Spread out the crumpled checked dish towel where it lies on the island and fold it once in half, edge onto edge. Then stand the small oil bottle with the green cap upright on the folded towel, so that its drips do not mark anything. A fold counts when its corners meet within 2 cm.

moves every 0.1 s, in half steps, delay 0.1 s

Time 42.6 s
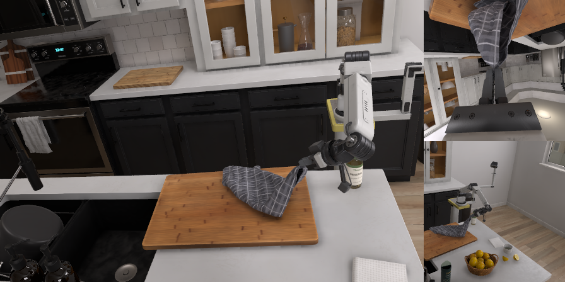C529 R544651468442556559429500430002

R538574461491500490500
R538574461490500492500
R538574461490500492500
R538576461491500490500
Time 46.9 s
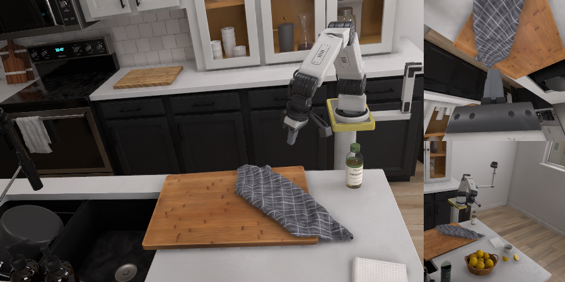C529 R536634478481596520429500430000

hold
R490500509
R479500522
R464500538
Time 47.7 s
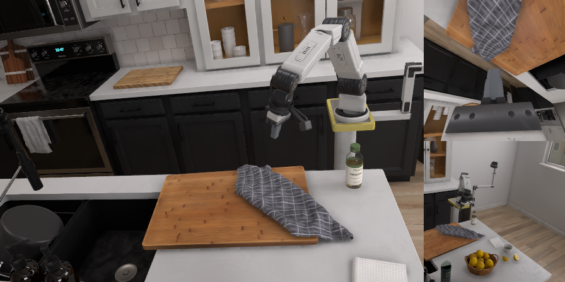C529 R523633491481596520429500430000

R432500575
R432500575
R434500574
R441500566
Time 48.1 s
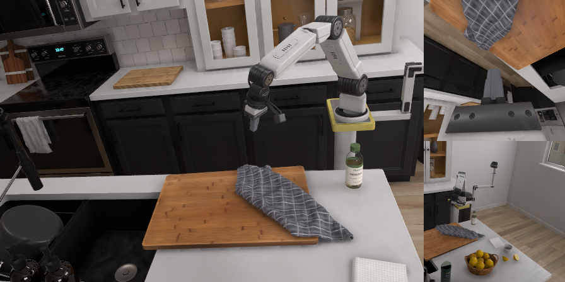C529 R509633507481596520429500430000

R450500554
R464500540
R477500528
R489500513
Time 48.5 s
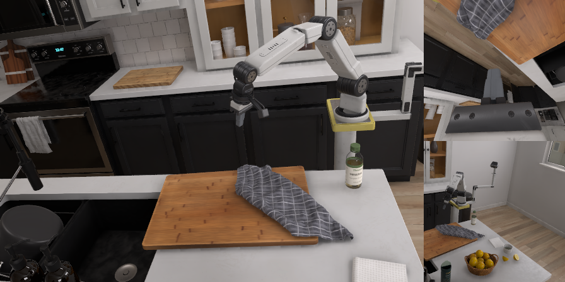C529 R499633519481596520429500430000

hold
hold
R500500500
R499502502498500499500
R498510506496508499500
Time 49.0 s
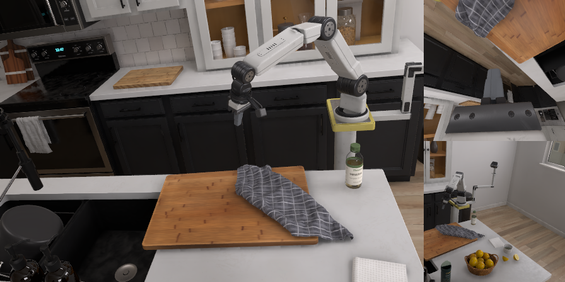C529 R498633519481596520429500430000

R498522512493516497500
R496538522489526494500
R495552530486536493500
R494566538482544491500
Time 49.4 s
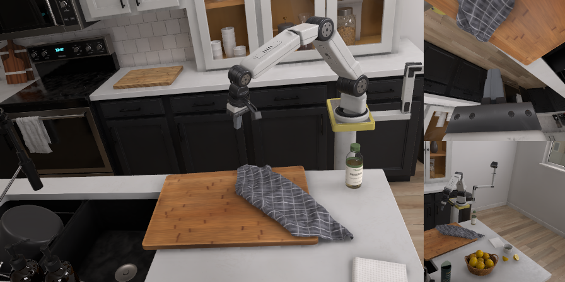C529 R498639522487598516420499441000

R494572540478550490500
R494566538480546490500
R494554532484538492500
R496540522489528494500
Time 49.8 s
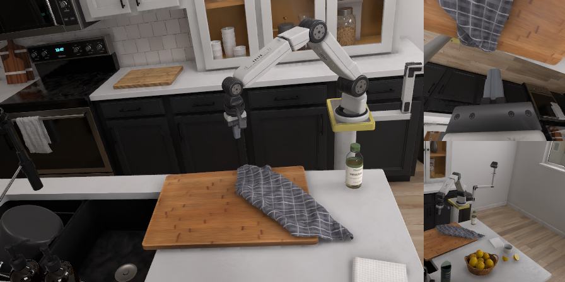C529 R497654531497600504404498471000

R497526514493520495500
R497512507
R499504502498502499500
hold
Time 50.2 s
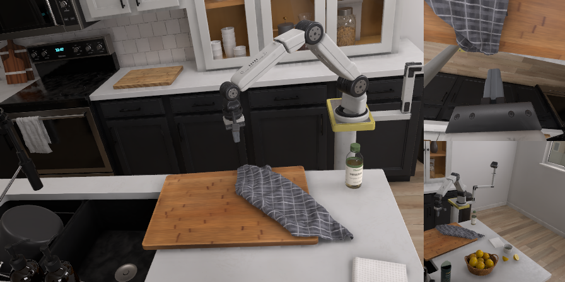C529 R496658533500600500401500483000

hold
R510506502
R521512501
R532520499
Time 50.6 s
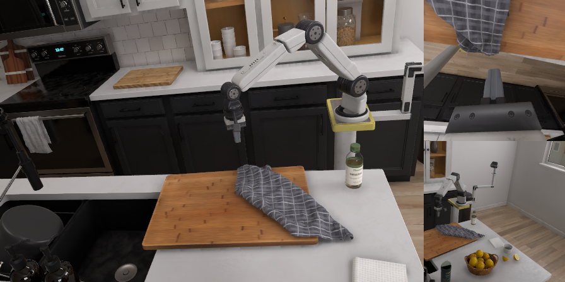C529 R497659534500600500401500483000

R541524498
R545528500
R542526501
R534520500
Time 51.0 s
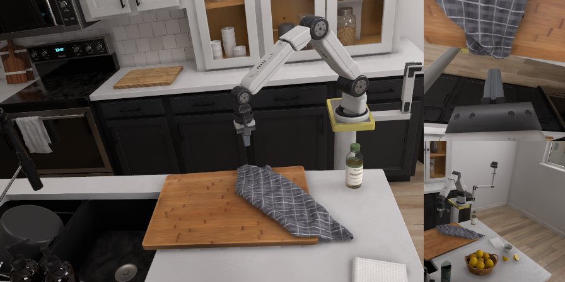C529 R507665533500600500401500483000

R522514500
R511508500
hold
hold
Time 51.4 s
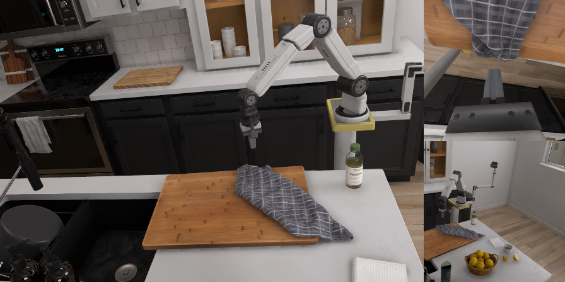C529 R510667533500600500401500483000

hold
R507496488500512500510
R518492470500528500508
R530488449500546500500
R540486434500560500504
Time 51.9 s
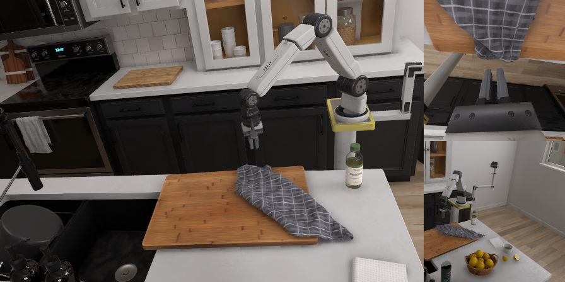C529 R513666529500600500400500497006

R545484425500568500500
R546484421500572500510
R547486419500574500500
R546488421500574500500
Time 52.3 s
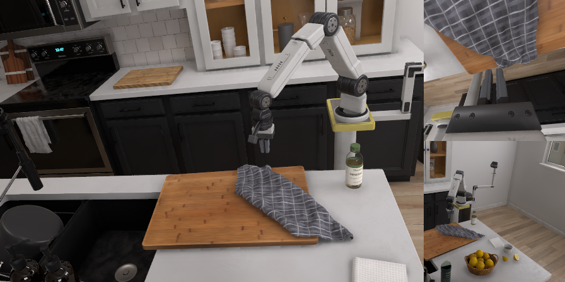C529 R521663515500600500408500539006

R548494424501574498511
R548498424499574497500
R550504423498574499504
R552512417500574500500
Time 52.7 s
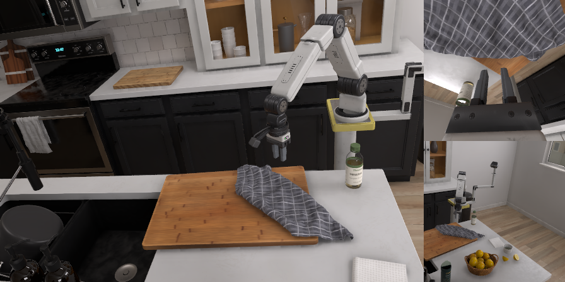C529 R531662498500600500441500581021

R556520414500572500504
R558526413500572500500
R559534415500572500504
R559540417500570500500
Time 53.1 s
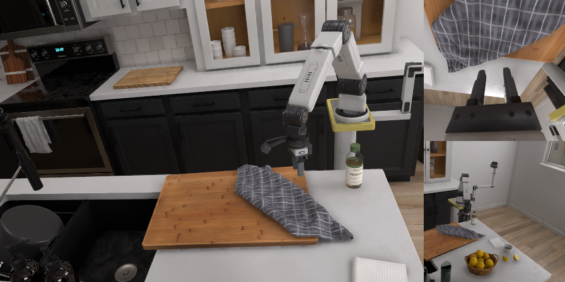C529 R544666478500600500497500600033

R558544419498568499504
R558544419498568499500
R558544419500568500500
R553540426500562500500
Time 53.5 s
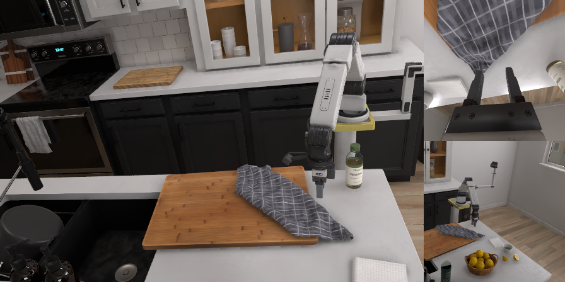C529 R555674463500600500540500592037

R547536436499556502504
R535526453499542502500
R523518468500528500500
R510508485498514499500
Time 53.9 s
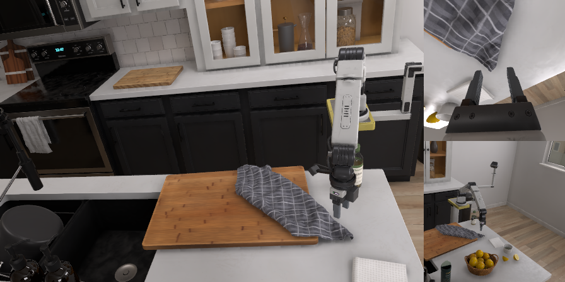C529 R565682449500600500573500569041

R504502495
R500500500
hold
hold
hold
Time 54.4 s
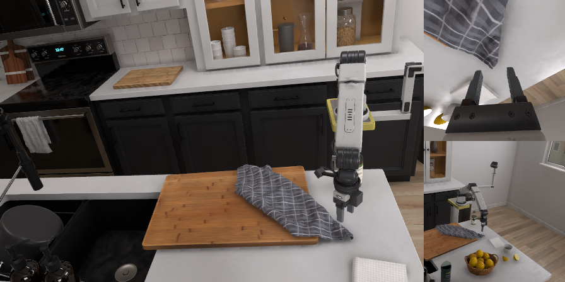C529 R567683447500600500577500564041

R500512496500500500503
R498528489500500500508
R498544482
R499552480
R501552485
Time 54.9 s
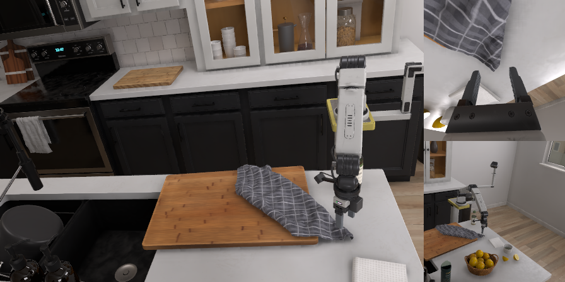C529 R567690444500600500577500564049

R501544492
R500536496
R499530497500500500484
R500518500500498500500
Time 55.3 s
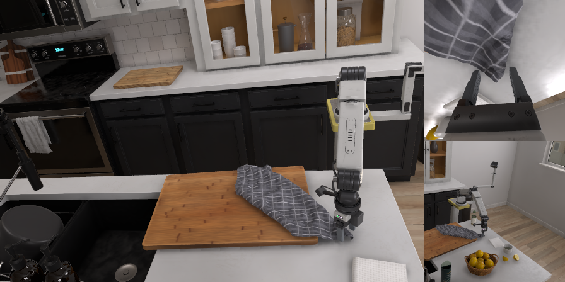C529 R567699442500600500577500564047

R500506500500496500481
R502502501500500500500
R502502501501502498491
R502502501501500498491
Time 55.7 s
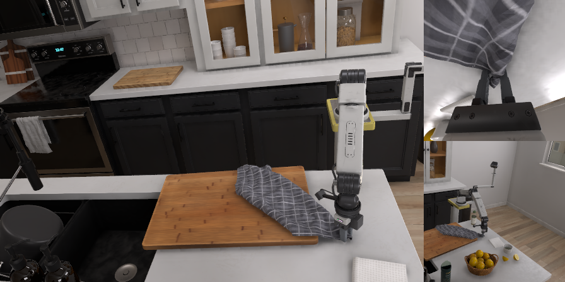C529 R567700442500600499576501565009

R499502502500498500500
R499502502500500500500
R500500500500502500500
R500488500
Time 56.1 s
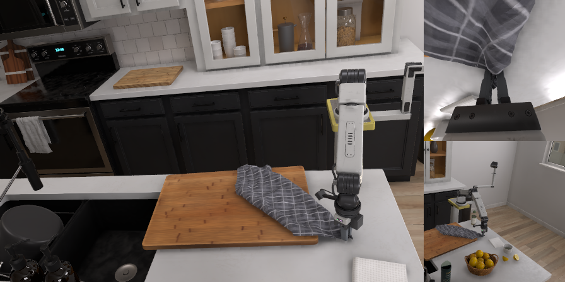C529 R567700442500600499576500565008

R500474500
R500458500
R500450500
R500454500
